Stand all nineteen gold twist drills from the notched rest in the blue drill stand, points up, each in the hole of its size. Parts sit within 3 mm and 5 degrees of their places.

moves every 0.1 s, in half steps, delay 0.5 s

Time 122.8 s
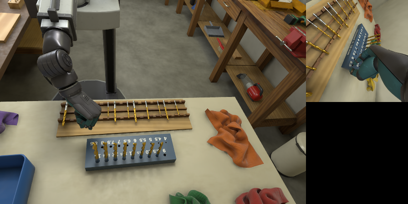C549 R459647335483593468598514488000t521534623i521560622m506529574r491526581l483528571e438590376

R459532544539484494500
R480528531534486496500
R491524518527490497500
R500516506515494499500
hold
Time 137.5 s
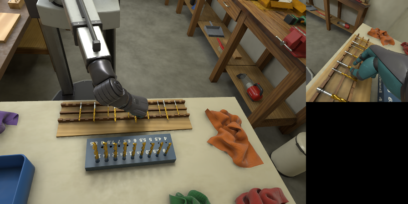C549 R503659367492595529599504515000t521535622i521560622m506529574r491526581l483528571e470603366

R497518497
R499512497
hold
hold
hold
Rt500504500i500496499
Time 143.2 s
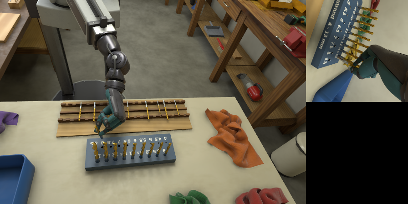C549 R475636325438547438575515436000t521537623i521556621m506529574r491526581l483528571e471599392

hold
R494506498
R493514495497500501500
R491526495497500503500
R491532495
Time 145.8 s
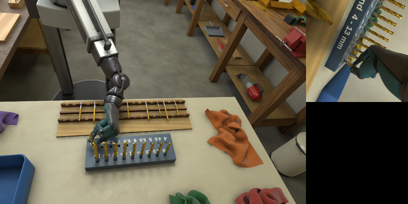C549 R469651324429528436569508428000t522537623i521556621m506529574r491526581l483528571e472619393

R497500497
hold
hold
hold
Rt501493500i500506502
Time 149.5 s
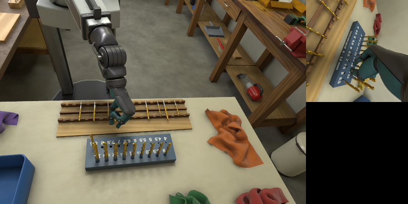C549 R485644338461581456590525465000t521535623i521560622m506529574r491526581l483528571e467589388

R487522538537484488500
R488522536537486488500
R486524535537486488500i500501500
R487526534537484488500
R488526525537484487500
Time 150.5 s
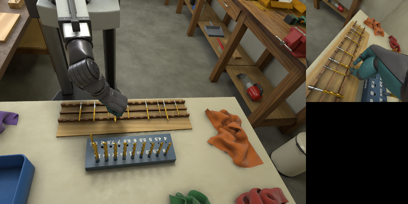C549 R482654359488599506599512505000t521535623i521560622m506529574r491526581l483528571e453595373

Ri500501500
hold
hold
hold
Ri500499500
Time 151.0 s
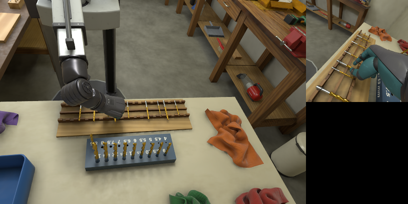C549 R482658363494596528599501516000t521535623i521560622m506529574r491526581l483528571e451603363

R500500500
hold
hold
Ri500501500
hold
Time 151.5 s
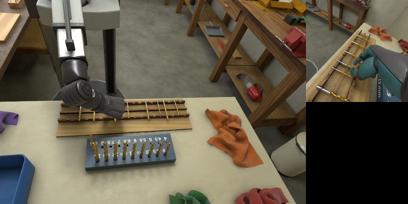C549 R482658363494596529599501516000t521535623i521561622m506529574r491526581l483528571e451603363

R498502499
R500508500i500499500
R500516500500502500500i500498500
R499522497i500499500
R499522497i500501500
R498518499
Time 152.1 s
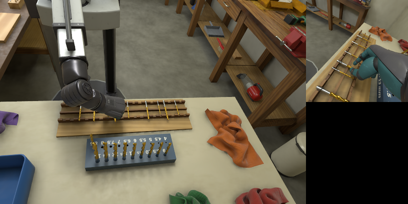C549 R482658363494596529599501516000t521535623i521560622m506529574r491526581l483528571e451603363

R498510499
hold
hold
hold
Rt500504500i500495499
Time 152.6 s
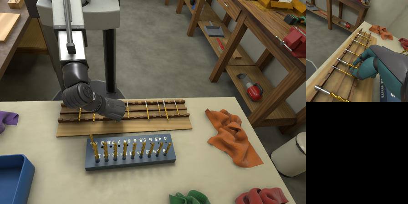C549 R482663363494596529599501515000t521535623i521559622m506529574r491526581l483528571e451607363

hold
hold
Rt499504499i500496499
Rt499506499i500495499
Rt499507498i499493498
Rt499509497
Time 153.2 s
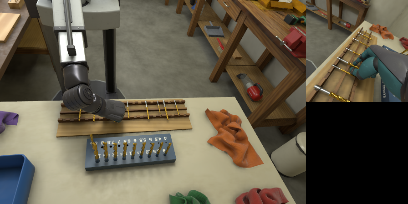C549 R482664363494596529599501515000t521537623i521558622m506529574r491526581l483528571e451608363

Rt500508497
Rt502507497i500493498
hold
hold
hold
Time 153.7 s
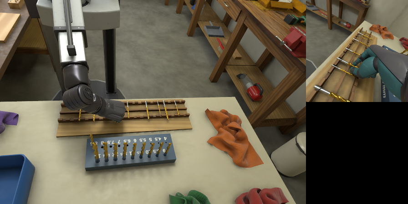C549 R482664363494596529599501515000t520538623i521557622m506529574r491526581l483528571e451608363

hold
R498496499
R498492499
R498484499
R499478497
R499474497
R498474499
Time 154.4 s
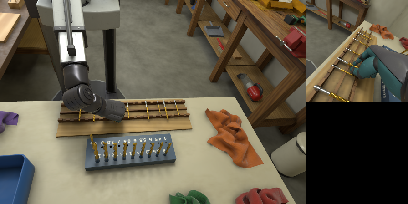C549 R482664363494596529599501515000t521538623i521556621m506529574r491526581l483528571e451608363

R498484499
hold
hold
R499494497492504503500
R500488494483508506500
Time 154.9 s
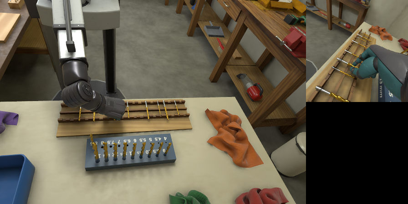C549 R482659363494596529599501515000t521537623i521556621m506529574r491526581l483528571e451604363

R504484484473512509500
R504482474469514509500
R506480468466514510500
R505482464464514510500
R506484462464514510500
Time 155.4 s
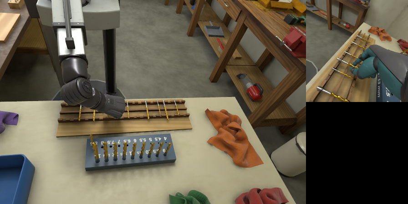C549 R482657363494596527599503514000t521537623i521556621m506529574r491526581l483528571e451602365

R507484460466514510500
R508484458466514510500
R508484458466514510500
R509484461464514510500
R509482461463514512500
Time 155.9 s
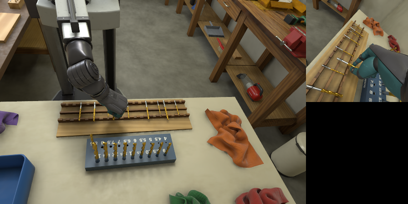C549 R483653356487599501599513500000t521537623i521556621m506529574r491526581l483528571e454593374

R508482462463516512500
R507484464466516510500
R505484465466514510500
R504484467465514512500
R503484471463514512500
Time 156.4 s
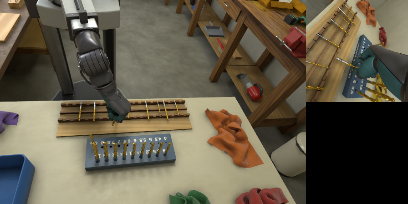C549 R484649344476593474596520483000t521537623i521556621m506529574r491526581l483528571e460589381

R499484474464514510500
R495486479466514510500
R493486480465514512500
R492488482465514512500
R489490483466514510500
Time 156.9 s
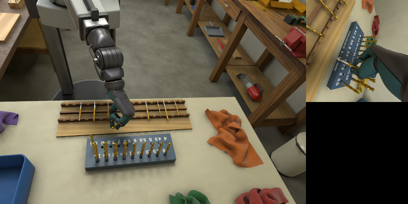C549 R486644334462578451591521464000t521537623i521556621m506529574r491526581l483528571e467590387

R487494489466514510500
R488500493466514510500
R491504496470512510500
R492504499477510508500
R496502500488506504500
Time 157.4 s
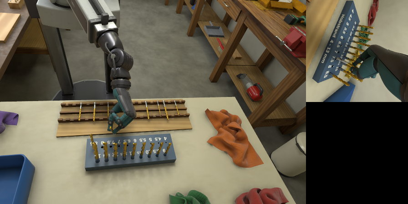C549 R484639328448556436583516447000t521537623i521556621m506529574r491526581l483528571e473596393

hold
hold
R491504495497500501500
R484508492496500500500
R476518489496500500500
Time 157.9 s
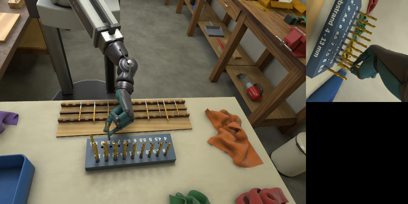C549 R482638327437535430576507436000t521537623i521556621m506529574r491526581l483528571e478606397

R473526485496500500500
R479532488496500500500
R488532493
R494524498
R497514497
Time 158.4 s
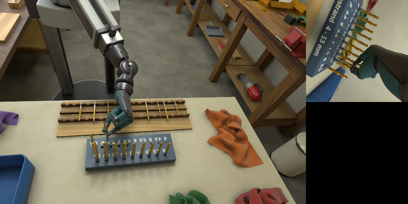C549 R480638327436530429575505434000t521537623i521556621m506529574r491526581l483528571e477608397

R499506497
hold
R498500499
hold
R498502499
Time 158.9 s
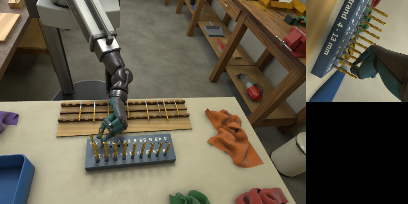C549 R476645325436528429575503434000t521537623i521556621m506529574r491526581l483528571e474615396

R499508497
R499512497501500498500
R498518499
R498520499
R498518499
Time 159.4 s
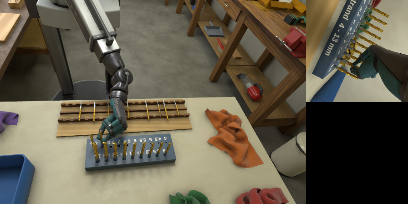C549 R476646325436528429575503434000t521537623i521556621m506529574r491526581l483528571e474616396

R499512497
hold
hold
hold
Rt501495500i500506501
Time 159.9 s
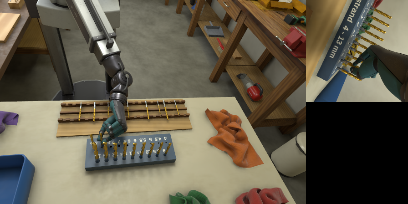C549 R476649325436529429575503434000t521537623i521556621m506529574r491526581l483528571e474619396

Rt502493500
Rt503492500i500508502
Rt500498500i500501500
Rt498503500i500497500
Rt497505500i500497500
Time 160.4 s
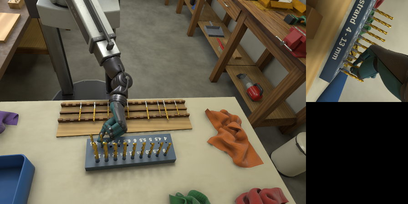C549 R476651325436529429575503434000t521537623i521556621m506529574r491526581l483528571e474620395

Ri500498500
Ri499500500
hold
hold
hold
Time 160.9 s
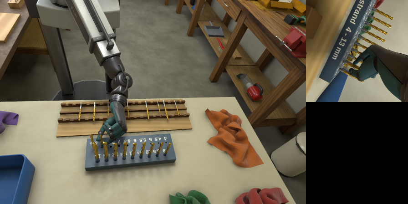C549 R476651325436529429575503434000t522533623i521561622m506529574r491526581l483528571e474620395

hold
R503498503i501500500
R511492511
R524486522510496497500
R535482531519492495500
R543482534527488491500
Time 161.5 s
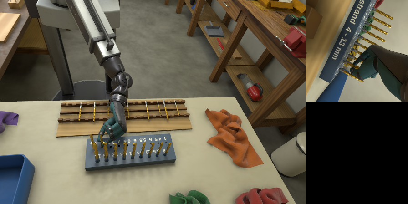C549 R476651325436529429575503434000t520535623i520560622m506529574r491526581l483528571e474620395

R547486533532486489500
R549490534535484488500
R551492535537484488500
R549494534537484488500
R549496534537484488500
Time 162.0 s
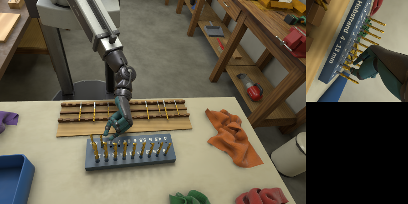C549 R482649330439536429577507437000t520535623i521560622m506529574r491526581l483528571e476615399

R547496533535486488500
R547498533537486488500
R547500533537484488500
R549500534537484488500
R547502533537484488500
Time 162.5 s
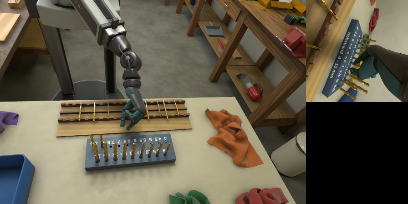C549 R496647340453562437586516452000t520535623i521560622m506529574r491526581l483528571e479601400

R546502535537484488500
R546504535537486488500
R546504535537486488500
R547506533537486488500
R547510533538484489500
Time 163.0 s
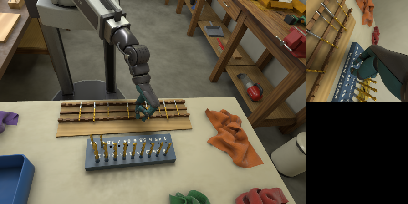C549 R510647350467583455593520469000t520535623i521560622m506529574r491526581l483528571e483593397

R545512532538484489500
R543514532537486488500
R543520532537486488500
R539526528538486489500
R529532520538486489500
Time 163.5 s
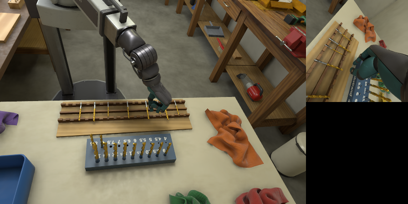C549 R522648360480595477598517487000t520535623i521560622m506529574r491526581l483528571e489590390

R516534508536486490500
R504530500531488493500
R499520497524490494500
R497512497512494496500
R496504499505498498500
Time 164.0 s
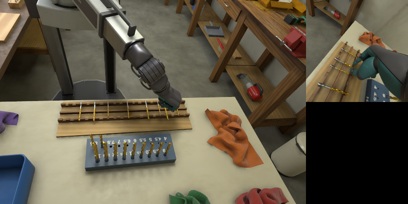C549 R535653370491599506599509505000t520535623i521560622m506529574r491526581l483528571e496595380

R498500499
hold
hold
R497506497
R497512497
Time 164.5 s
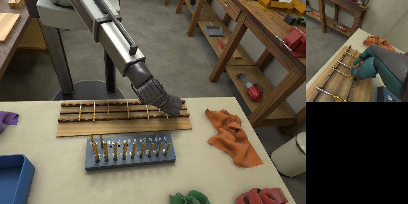C549 R537659372496596528599500516000t520535623i521560622m506529574r491526581l483528571e498604369

R497518497
R499522497
R499518497
R498512499
hold
hold
